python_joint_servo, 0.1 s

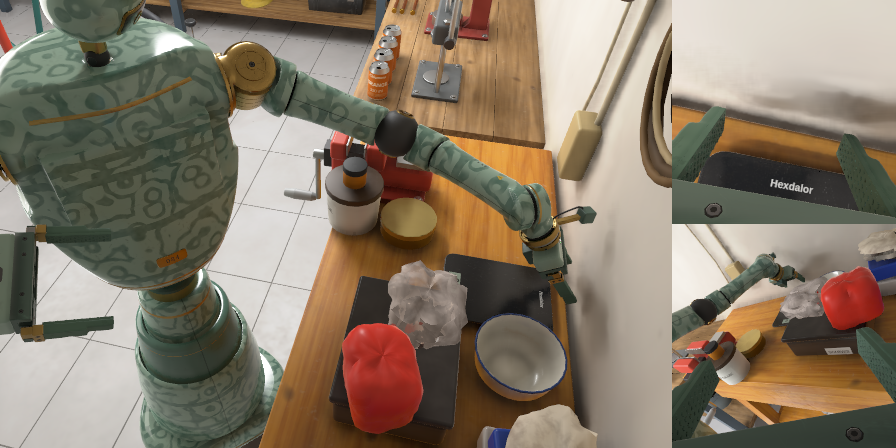R joints 46 56 -21 131 -88 62 -18, 385 -114 362, 23 94 -26, 91 -30 -28, 110. L joints 54 53 -38 52 58 -70 -120, 581 649 71, 42 42 -80, 71 -70 1, 89. Torso joints 417. Camera 881 -85 878, -59 37 -72, 53 85 1
right.servo_j([0.809, 0.984, -0.373, 2.281, -1.532, 1.078, -0.320])
right.gripper.move(0.110)
left.servo_j([0.946, 0.918, -0.666, 0.900, 1.005, -1.218, -2.098])
left.gripper.move(0.089)
torso.move(0.417)

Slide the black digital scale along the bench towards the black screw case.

right.servo_j([0.810, 0.983, -0.374, 2.281, -1.533, 1.078, -0.320])
left.servo_j([0.940, 0.900, -0.673, 0.863, 0.988, -1.177, -2.113])
